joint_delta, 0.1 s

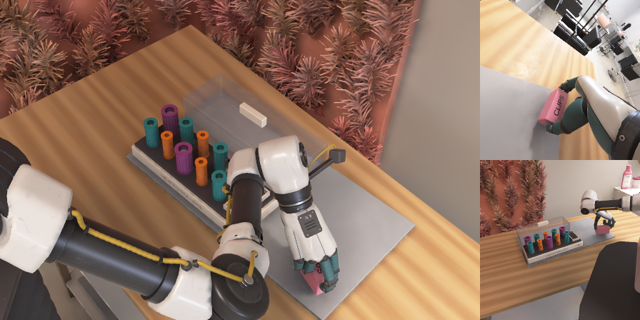R joints -11 53 90 34 -110 147, 221 -599 890, 2 0 -100, -85 -52 -1, 77, tips 16 2 125, 23 95 127, 6 93 125, -10 40 61, -21 40 54. Torso joints 453. Base. Camera -393 -491 1875, 66 3 -75, 5 -100 1

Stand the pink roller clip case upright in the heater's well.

R481500547467514444485t499522499i500494501m500484498r500501498l500500499 B500500500
